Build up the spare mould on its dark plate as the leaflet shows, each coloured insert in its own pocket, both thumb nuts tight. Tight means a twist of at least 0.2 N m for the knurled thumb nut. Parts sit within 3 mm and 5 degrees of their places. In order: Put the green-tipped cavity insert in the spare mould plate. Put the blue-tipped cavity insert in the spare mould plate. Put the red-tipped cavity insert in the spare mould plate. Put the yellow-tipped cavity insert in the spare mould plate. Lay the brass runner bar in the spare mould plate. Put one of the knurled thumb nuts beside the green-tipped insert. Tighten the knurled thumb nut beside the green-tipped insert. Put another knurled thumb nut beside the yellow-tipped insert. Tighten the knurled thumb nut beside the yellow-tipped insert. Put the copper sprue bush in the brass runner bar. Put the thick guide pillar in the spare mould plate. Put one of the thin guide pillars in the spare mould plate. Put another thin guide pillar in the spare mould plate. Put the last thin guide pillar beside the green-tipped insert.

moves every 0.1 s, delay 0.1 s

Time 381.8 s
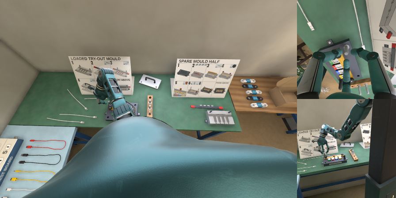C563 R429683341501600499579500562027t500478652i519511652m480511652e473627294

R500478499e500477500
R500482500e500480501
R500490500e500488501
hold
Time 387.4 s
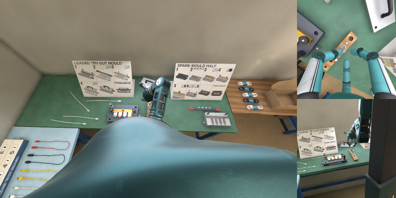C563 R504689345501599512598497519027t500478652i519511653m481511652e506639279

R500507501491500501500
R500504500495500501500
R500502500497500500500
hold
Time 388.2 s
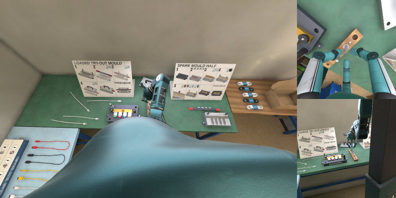C563 R504694345500600499598500519027t500478652i519511653m481511652e507637284

R500518499501500500500
R500514500
R500510500t500502500i497499500m502499500
R500506500t500505500i496497500m504497500
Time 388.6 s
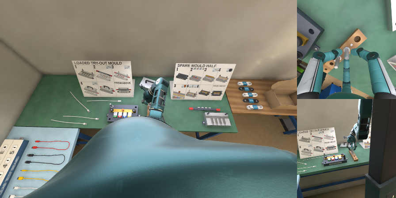C563 R504700344500600500598500519027t500478652i519511653m481511652e507637283

R500503500
R500501500t500505500i495497500m505497500
Rt500505500i495497500m505497500
Rt500505500i495497500m505497500
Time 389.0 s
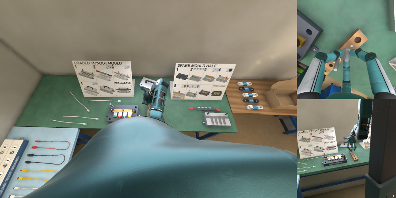C563 R504702344500600500598500519014t500485652i513508653m486508653e507637283

Rt500505500i498499500m505497500
Rt500504498i494496496m506497497
Rt500512493i483490489m515491490
Rt500515491i479488486m519489486
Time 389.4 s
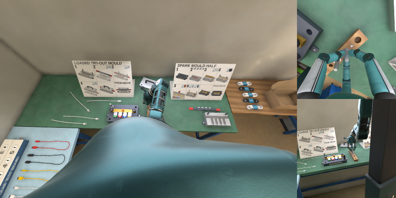C563 R504702344500600500598500519010t500487653i512507653m489507653e507637283

Rt500513492i481489488m517490488
Rt500514492i480488487m519489487
R500499500t500515491i479488485m520489486
R500497500t500516491i478487484m521488485
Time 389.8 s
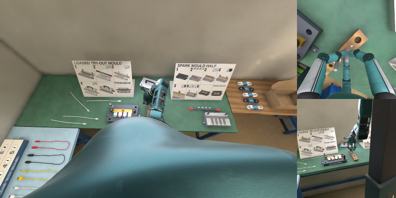C563 R504702344500600500598500519008t500488651i511506652m489506652e507637283

R500494500
R500491500
R500489500
R500489499
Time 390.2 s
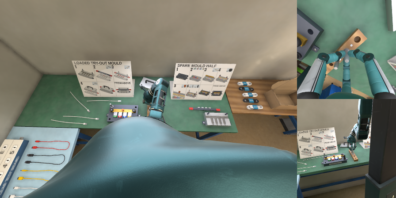C563 R504699344500600500598500519008t500488651i511506652m489506652e507637283

R500490500t500518489i475485482m524486482
R500493500t500521487i472484478m527485479
R500496500t500523485i470482475m529483476
R500498500
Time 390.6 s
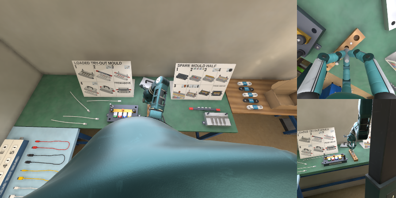C563 R504696344500600500598500519007t500489651i511506652m490506652e507637283

hold
hold
R500496500501500500500
R499492499504500500500
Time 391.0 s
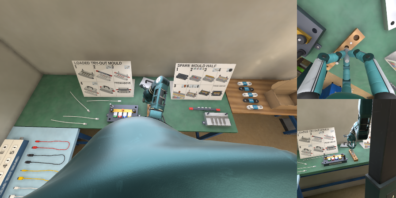C563 R504694344500600501598500519007t500489651i511506652m490506652e506637283

R497490498509500500500
R493489497514499499500
R484487495514498499500
R474487494511497500500
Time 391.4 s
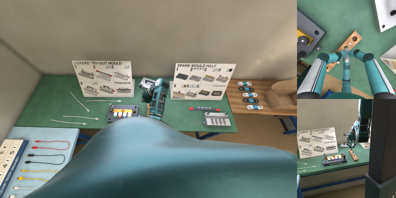C563 R501690344501599517598496520007t500489651i511506652m490506652e504641273

R464490494504495501500
R459495494498494501500
R460498495490495500500
R465501496485496499500
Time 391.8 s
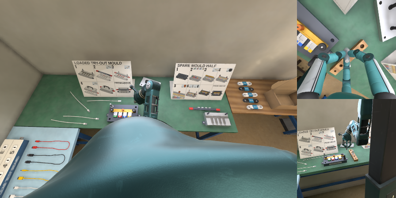C563 R485688341499599515596497527007t500489651i511506652m490506652e499642272

R471506497486497498500
R477511497490497499500
R487513498495498499500
R496513499
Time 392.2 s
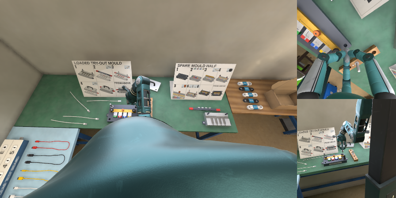C563 R476691339501600500595499531007t500489651i511506652m490506652e496639279

R500510499
R501507500500500501500
hold
R500501500
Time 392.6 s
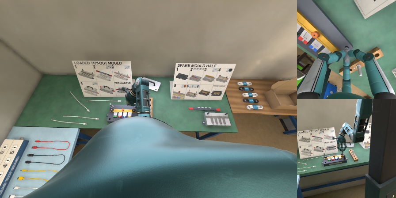C563 R476695340501600500595499531007t500489651i511506652m490506652e496639279

hold
hold
R500500500
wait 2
R500501500
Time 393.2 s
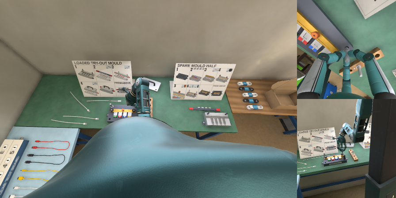C563 R476695339501600500595499531007t500489651i511506652m490506652e496639279

R500503499500500499500
R500505499
R500505499t500522486m530484476
R500505500m530484476
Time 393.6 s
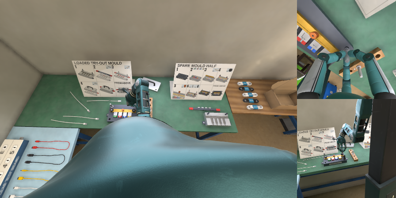C563 R476697339502600500595498531007t500489651i511506652m490506652e496639279

R500505500m530484476
R500505500m530484476
R500505500m530484476
R500505500m530485476
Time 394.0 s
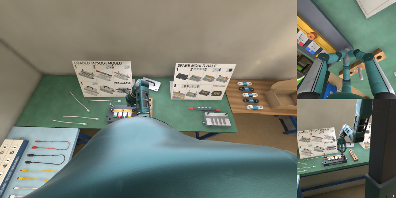C563 R476699339502600500595498531007t500489651i511506652m490506652e496639279

R500505499m530485476
R500505499m530485476
R500505500m530485476
R500503500m530485476
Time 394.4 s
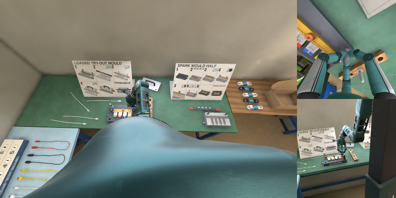C563 R476701340502600500595498531007t500489651i511506651m490506651e496639279

Rm530485476
Rm530485476
Rm530485476
Rt500517490i476486483m524488483
Rt500506497i491495495m509496495
R500502499t500499500i501500500m499500500
Rt500499500
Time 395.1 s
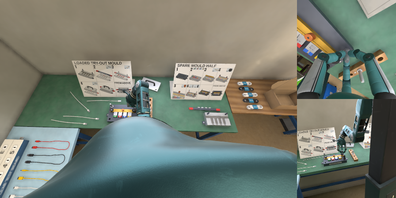C563 R476701339502600500595498531010t500487651i512507652m488507652e496639279

R500502500t500498500i501501500m499501500
R500501500t500498500i501501500m499501500
R500499500t500494500i504503500m495503500
R500496500t500493501i506503500m493504500
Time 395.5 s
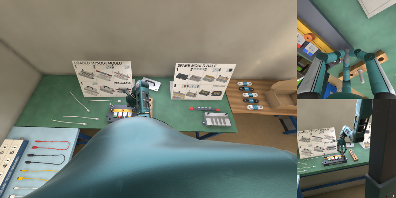C563 R476701339502600500595498531015t500484651i514508652m486508652e496639279

R500491500
R500482500500501500500
R502475499501503500500t500498500
R511471497504507501500
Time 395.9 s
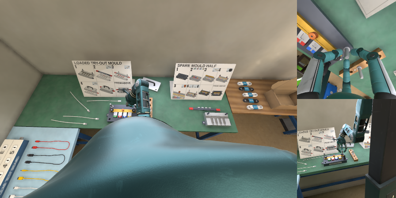C563 R476693339502600501596498528027t500478652i519511652m480511652e496640278

R522473494507512502500t500499500
R532481491508516503500
R537490490506518502500
R538496491500518501500
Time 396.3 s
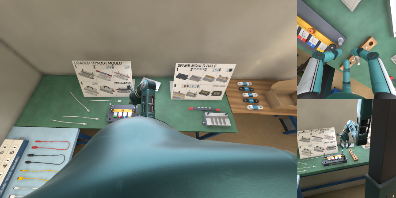C563 R489686336500599511600500506028t500478652i519511652m480511652e500643268

R538499492494518500500
R535504494492515500500
R530508495492512500500
R518512496495508500500
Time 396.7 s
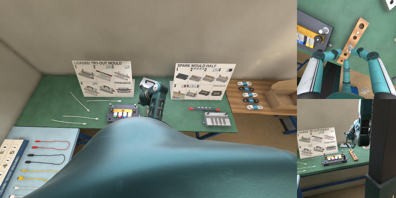C563 R503688333500600500599500486028t500478652i519511652m480511652e504643267

R508513498
R502512499500502499500
R500507500
R499504500500500500500
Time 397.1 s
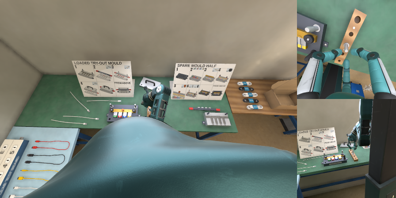C563 R504692333500600500599500483028t500478652i519511652m480511652e504643267

R499502500
R500501500
hold
hold
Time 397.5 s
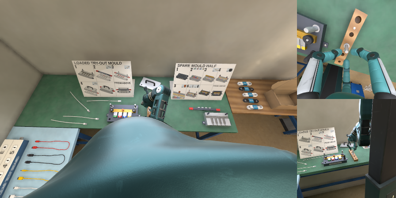C563 R504692333500600500599500484028t500478652i519511652m480511652e504643267

R499507501
R499515502
R500518502
R500517501
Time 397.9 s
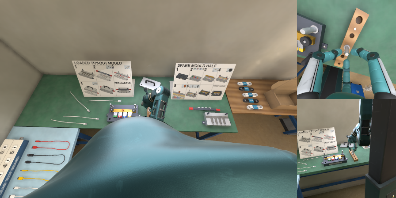C563 R504698333500600499599500484028t500478652i519511652m480511652e504643267

R500513500
R500509499t500502500i498499500m501499500
R500505500t500504500i496498500m503498500
R500503500t500504500
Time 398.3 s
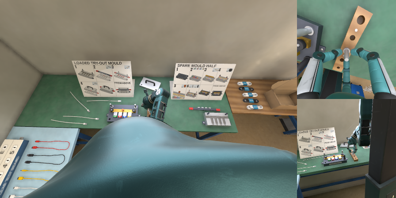C563 R503701333500600499599500484025t500480652i518510652m481511652e504643267

Rt500504500i496498500m503498500
Rt500504500i496498500m504498500
Rt500504500i496498500
Rt500504500i496498500m504498500
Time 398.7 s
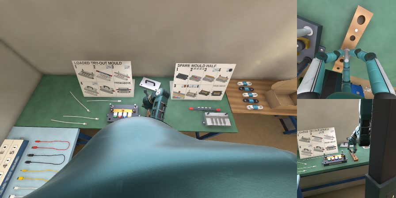C563 R503702333500600500599500484014t500485652i513507652m486508652e504643267

Rt500504500i496498500m504498500
Rt500502500i499500500m504498500
Rt500501500i498499499m501500500
Rt500510495i486492492m512493493
Rt500517490i477487485m520488486
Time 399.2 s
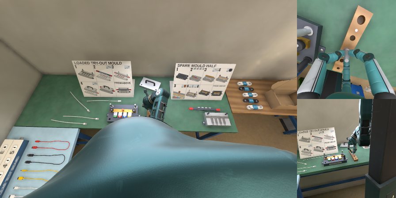C563 R503701333500600500599500484011t500486653i512507653m488507653e504643267

hold
R500497500i480488486
R500494500i479488486m520489487
R500491500t500516491i479488485m520488486
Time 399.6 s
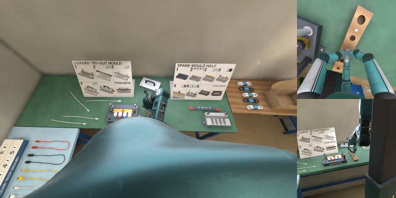C563 R504701333500600500599500484008t500488652i510506652m489507652e504643267

R500490500
R500489500
R500489500t500518489i476486482m523487483
R500492500t500521487i473484479m526485480
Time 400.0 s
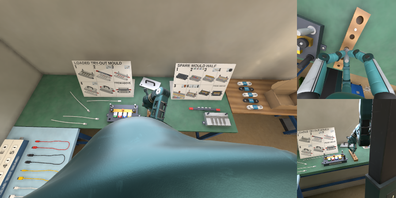C563 R504696333500600500599500484008t500488652i510506652m489506651e504643267

R500496500t500523485i471483476m529484477
Ri470483476
Rt500523485
Ri470483475
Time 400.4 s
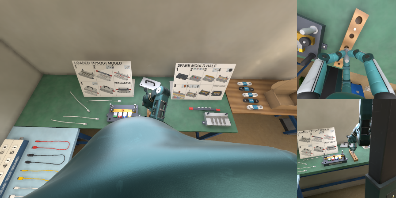C563 R504695333500600500599500484007t500489651i510506652m489506651e504643267

hold
R500499500
R500495500
R499491500
R493486498501500500500
R486482496503500500500
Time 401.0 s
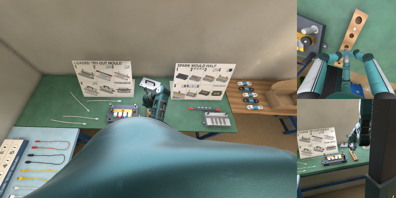C563 R503693333500600500599500484007t500489651i510506652m489506651e503643267

R476482493505500500500
R467485491507500501500
R458490489511501502500
R452493487514501504500
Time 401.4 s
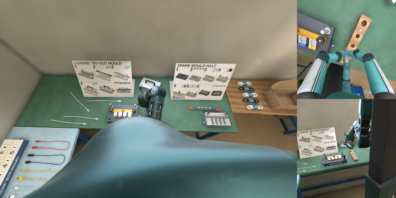C563 R492686331500600508599502484007t500489651i510506652m489506651e499645258

R450496485514500506500
R449497486512500508500
R449499487507500508500
R448499488502501506500
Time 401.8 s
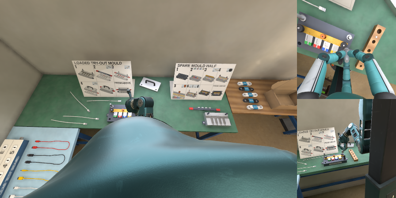C563 R471685326492596526598513484007t500489651i510506652m489506651e498646243

R448499489495501502500
R447500489489500499500
R447501490486500496500
R449502490486501494500
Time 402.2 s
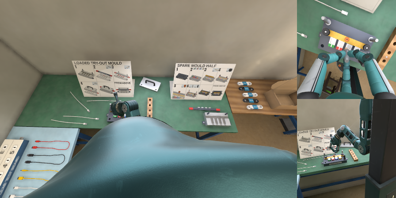C563 R447685320492599514598510482007t500489651i510506652m489506651e495646250

R454504491489501494500
R460506492492501495500
R470511493495500497500
R479515495497500498500
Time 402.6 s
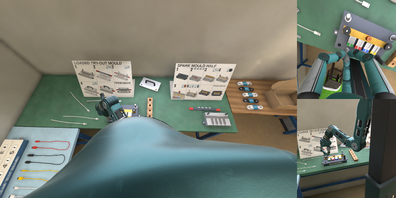C563 R432687316500600502598500480007t500489651i510506652m489506651e487644260

R490517497
R497514499
R500510500
R500506500m529483476
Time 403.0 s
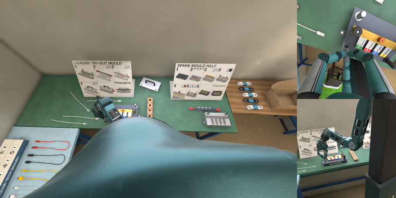C563 R428694315502600500598499480007t500489651i510506652m489506651e486644260

R500503500
R500502500
hold
hold
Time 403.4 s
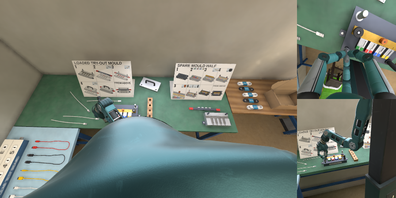C563 R428695315501600501598499480007t500489651i510506652m489506651e486644260

hold
R501500500
R501502500
R501504500
R500505500
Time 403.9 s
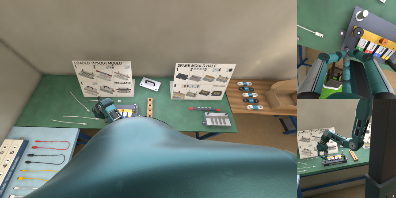C563 R428696316501600501598499480007t500489651i510506652m489506651e486644260

R500505500
R500505500
R500506500
R500505500
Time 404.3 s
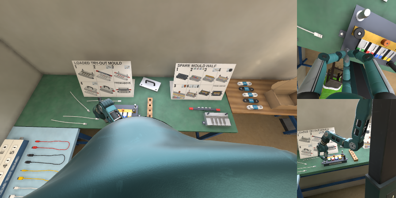C563 R428698316501600501598499480007t500489651i510506652m489506651e486644260

R500505500
R500505500
R501505499
R500505500
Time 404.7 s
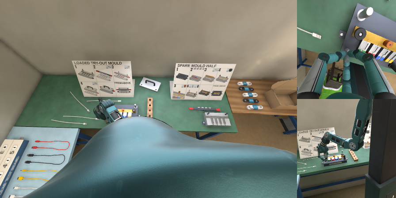C563 R428700316501600501598499480007t500489651i510506652m489506651e486644260

R500504500
hold
hold
Rt500512494i483491490m516491490
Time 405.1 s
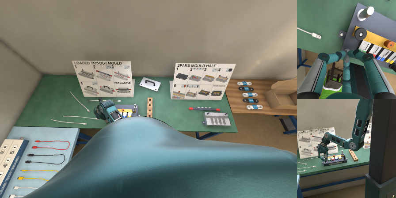C563 R428701316501600501598499480007t500489651i510506652m489506651e486644260

R501502500t500499500i499500500m501500500
Ri501500500m499500500
Rt500499500i501501500m499501500
Rt500499499i501501499m499501499
Rt500498499i502501499m498501499
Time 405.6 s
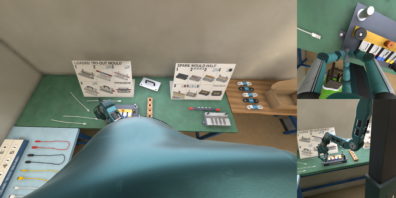C563 R428701316501600501598499480012t500486652i512507652m487508652e486644260

R500497500t500493500i507504500m494504500
R500492500t500492501m494504501
R500482500501500501500t500494501m496502501
R501473500502501502500t500496501i504502501m497502501
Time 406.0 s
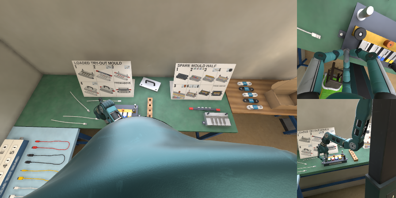C563 R428699316501600501598499480025t500479652i518510652m482511652e486644260

R505466500505504505500t500492501i507504501m493504501
R512463500509506508500t500488500i511506500m489506500
R524465499511508509500t500487500i512507500m488507500
R534469499511510509500t500491500
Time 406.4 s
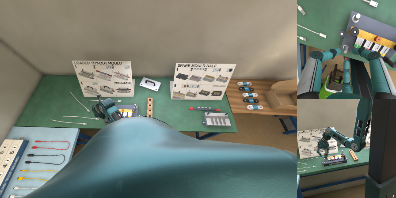C563 R433683316491599512596512473049t500466653i528516653m472516652e493646252

R540477500509511507500
R541484501507511505500
R538490502505509504500
R533494501505507503500
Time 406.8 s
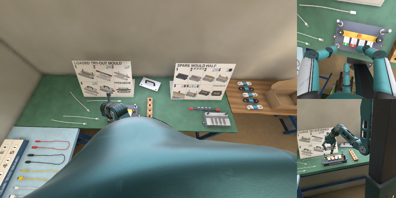C563 R449676316485596524589524462059t500462653i533519653m467519652e500646240

R526497501504504502500
R519499500503503502500
R513500500
R508500500
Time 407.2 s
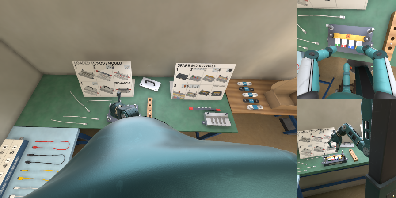C563 R457675317483594529587528459059t500462653i533519653m467519652e502645233

hold
R502500501
hold
hold
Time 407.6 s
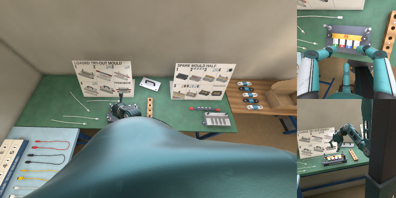C563 R458675317484594529587528459059t500462653i533519653m467519652e502645232

hold
hold
hold
hold
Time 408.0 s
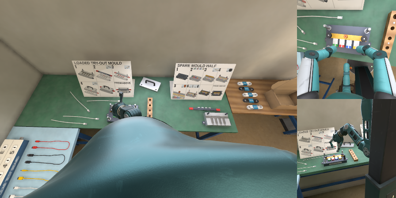C563 R458675317484594529587528459059t500462653i533519653m467519652e502645233

hold
hold
hold
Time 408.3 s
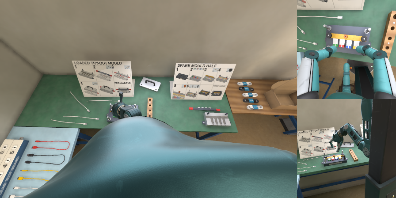C563 R458675317484594529587528459059t500462653i533519653m467519652e502645233

hold
hold
hold
hold
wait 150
done
